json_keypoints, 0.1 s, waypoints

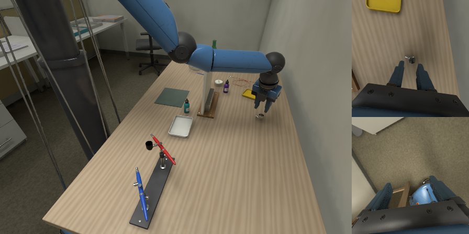R 552 -382 981, 12 1 -99, -66 -74 -9, 94. L 172 786 876, -15 21 -97, 84 55 -1, 33. Base. Camera 724 269 1353, -76 18 -62, 24 97 -2
{"right": {"points": [537.5, -382.3, 1100.6, 589.9, -339.4, 986.3, 514.1, -424.0, 976.6]}, "left": {"points": [189.9, 760.5, 991.7, 194.2, 800.2, 875.5, 150.3, 771.2, 875.9]}, "base": [0.0, 0.0, 0.000]}

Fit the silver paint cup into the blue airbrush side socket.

{"right": {"points": [537.6, -382.2, 1100.4, 590.0, -339.3, 986.2, 514.2, -423.9, 976.5]}, "left": {"points": [190.9, 766.2, 971.2, 194.9, 806.3, 855.1, 151.2, 777.0, 855.4]}, "base": [0.0, 0.1, 0.001]}
